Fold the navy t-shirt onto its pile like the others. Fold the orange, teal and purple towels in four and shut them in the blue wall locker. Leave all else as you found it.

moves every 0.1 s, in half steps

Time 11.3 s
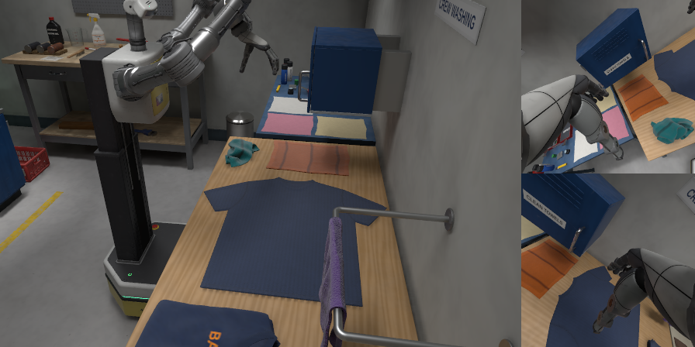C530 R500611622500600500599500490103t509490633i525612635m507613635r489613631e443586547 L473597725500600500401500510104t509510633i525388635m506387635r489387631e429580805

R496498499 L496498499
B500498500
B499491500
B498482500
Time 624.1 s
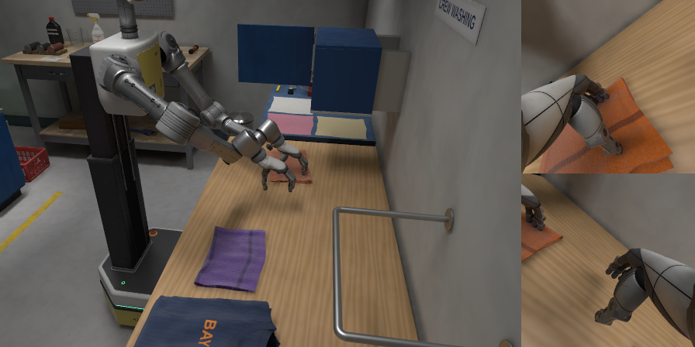C530 R520714583507600500600493495079t511503634i525599635m507599635r488599631e440623524 L538734645501600500400501499094t510504633i525394635m506394635r488394631e446689704

R488498489 L498506500e513490507
R488498489 L499504498e514490503
R490498489 L498502491e515490500
R490498489 L499502481e516488492
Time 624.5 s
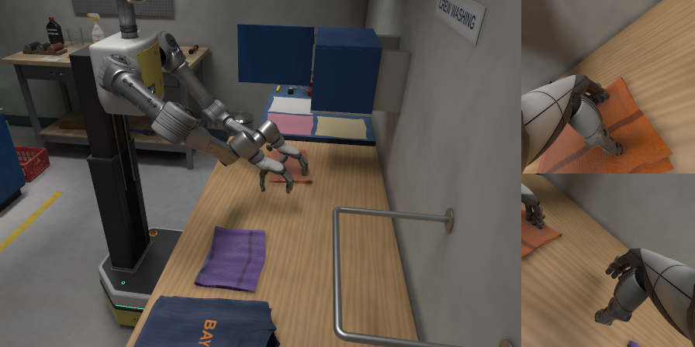C530 R517714580507600500600493495079t511503634i525599635m507599635r488599631e437622522 L538735644502600500400502499095t510505633i525394635m506394635r488394631e448688706

R492498492 L499502473e517488484
L498502468t500499501i501500501e513488474
L496502466
L497502464t500498501
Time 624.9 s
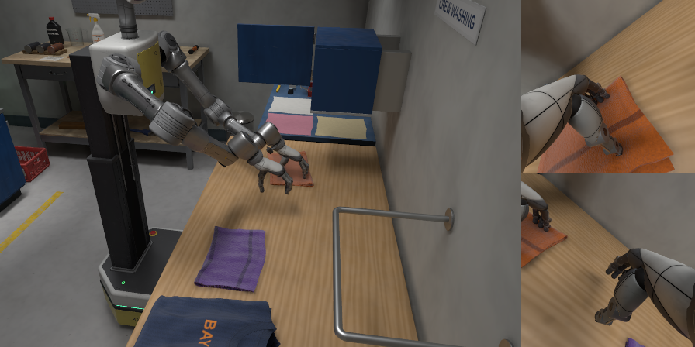C530 R517714579507600500600493495079t511503634i525599635m507599635r488599631e436622521 L539735637501600500400501499095t509505634i525393636m506393635r488394631e451686702

L497502462
L499502463t500497500m500501500r500502500
L497502462t500493501i500503500m500503500r500505500
L497504464t500488502i500506501m500504501
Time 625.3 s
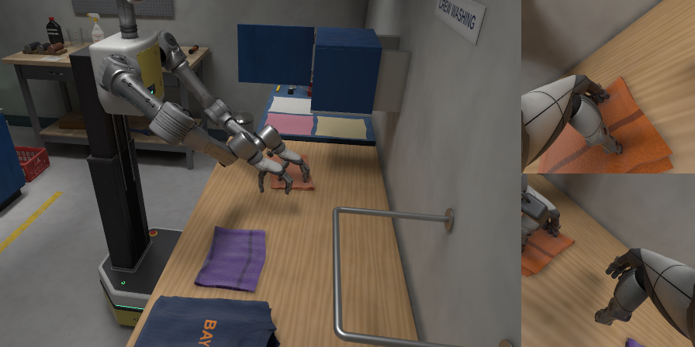C530 R517714579507600500600493495079t511503634i525599635m507599635r488599631e436622521 L539735629501600500400501499093t510503634i525394636m506394635r489396631e452684695

L497502464t500490501
L496502466500502500500t500495500i500502500m501502500r500502500
L487504468500508500500t499500500i500499500
L478504472498514500500t499502500r500502500
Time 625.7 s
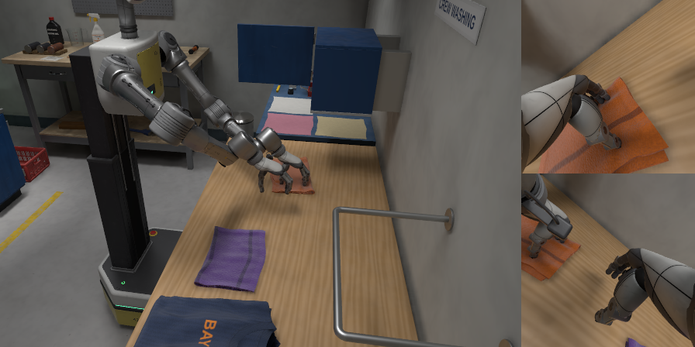C530 R517714579507600500600493495079t511503634i525599635m507599635r488599631e436622521 L538735622501600501400501502083t511496635i525397636m506397635r489399631e452682689

L471504476498520500500t499502499m500501500r500502500
L466504479498524500500t499503499i500501499
L465504485500524500500m500501500
L464504489500524502500e497508522
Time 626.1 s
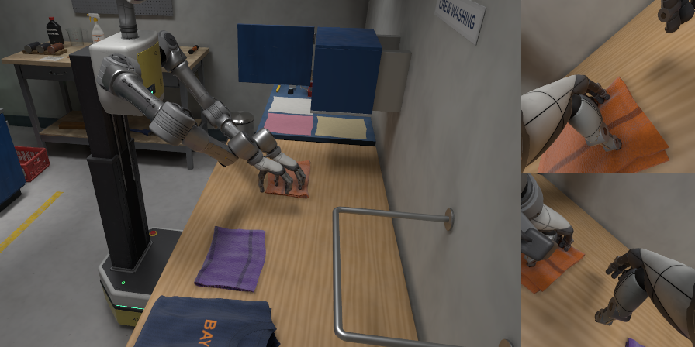C530 R517714579507600500600493495079t511503634i525599635m507599635r488599631e436622521 L532735617502600500402502517085t511498635i525397635m506397635r489401631e450684691

L464504489500526502500m500501500r500501500
L461504490500528500500
L466504496498522500500r500501500
hold
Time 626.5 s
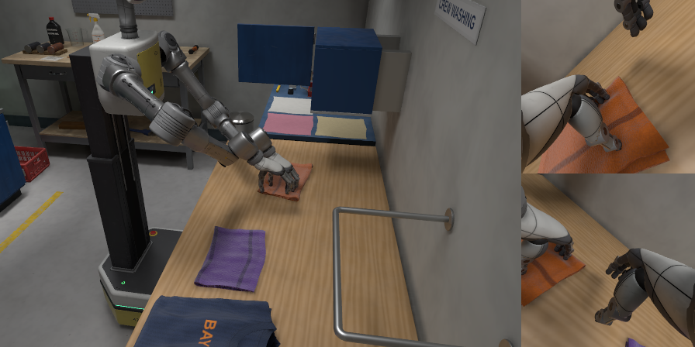C530 R517714579507600500600493495079t511503634i525599635m507599635r488599631e436622521 L525735615502600500406502535086t510499634i524397635m506397635r489402631e449686697

L493504502500504502500t500502499
hold
Lr500501500
Lt500501500i500502500m501502500r500502500
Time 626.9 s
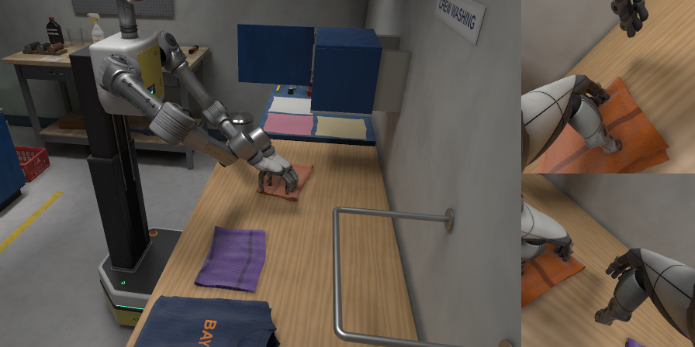C530 R517714579507600500600493495079t511503634i525599635m507599635r488599631e436622521 L525735615501600500407501536086t510499634i524397635m506397635r489402631e449686697

L487502501500506500500
L473502499500516500500t500499500m500503500
L465502501500524500500
L460502502500528502500r500501500
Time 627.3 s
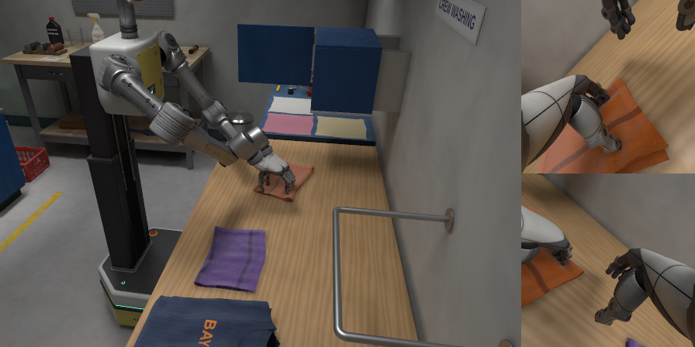C530 R517714579507600500600493495079t511503634i525599635m507599635r488599631e436622521 L521735615502600500411502545083t511498634i524398635m506399635r489404631e448687701

L462502505500528502500i500502500r500502500
L461504507500528500500m501502500
L461504509500528500500t500500501
L463502509500526502500i501502500r500501500
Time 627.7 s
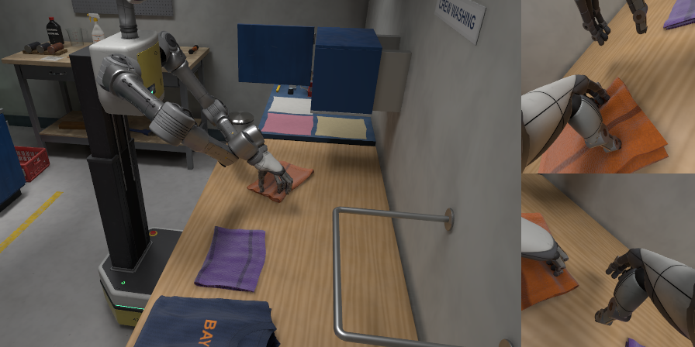C530 R517714579507600500600493495079t511503634i525599635m507599635r488599631e436622521 L513735615502600500422502562081t511497634i524399635m506400635r489406631e448688708

L464502512500526502500m500502501e509494537
L462504513500528502500t500500499
L463504515500528502500
L465504518500528502500
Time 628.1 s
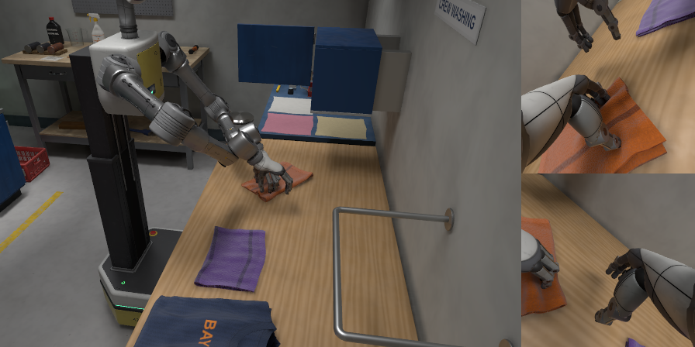C530 R517714579507600500600493495079t511503634i525599635m507599635r488599631e436622521 L506735618501600500435501576078t511495634i525400635m506401635r489406631e449687716

L466504520500528502500t500501500i500502501m500502500r500501500
L466502520500528502500m500503500r500502500
L466502522500528502500
L467504525500528502500i500502500
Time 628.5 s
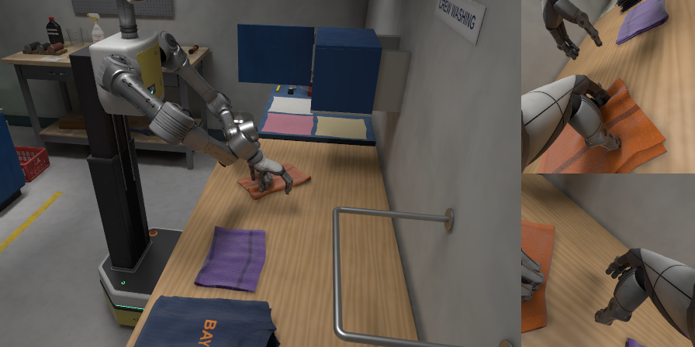C530 R517714579507600500600493495079t511503634i525599635m507599635r488599631e436622521 L499735621501600499452501588077t511495634i525401636m506403635r489408631e451685725

L469504525500528502500
L469502525500526502500
L468502527500526502500
L472504528500528500500
